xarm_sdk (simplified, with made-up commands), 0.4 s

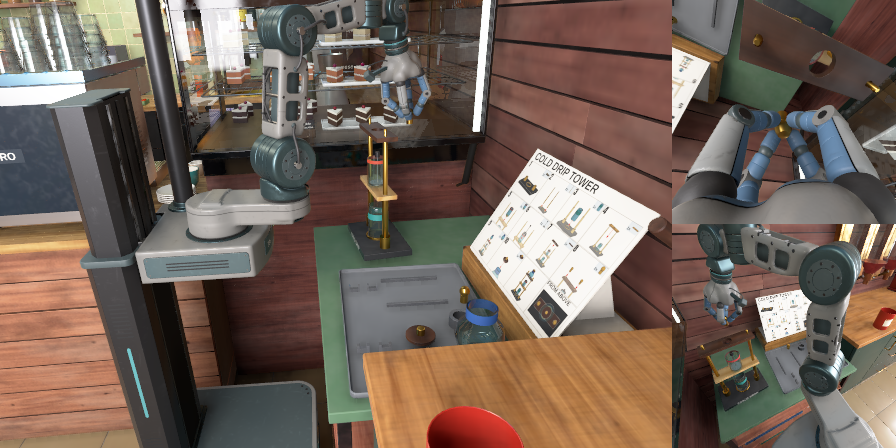R 553 217 390, 24 18 -95, 27 93 24, 19, tips 0 -19 157, 18 0 157, 0 18 158, -20 0 157. Camera 300 -1021 625, 3 91 -41, 100 -6 -4
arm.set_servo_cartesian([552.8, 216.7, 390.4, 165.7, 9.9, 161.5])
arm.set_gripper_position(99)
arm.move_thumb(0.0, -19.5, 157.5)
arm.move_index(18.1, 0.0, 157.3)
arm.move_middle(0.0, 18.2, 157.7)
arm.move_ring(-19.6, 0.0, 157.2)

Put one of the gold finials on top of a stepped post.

arm.set_servo_cartesian([486.4, 283.2, 429.6, 166.5, 10.8, 174.0])
arm.set_gripper_position(20)
arm.move_thumb(0.0, -8.7, 152.7)
arm.move_index(3.4, 0.0, 150.2)
arm.move_middle(0.0, 2.3, 149.8)
arm.move_ring(-4.8, 0.0, 150.3)
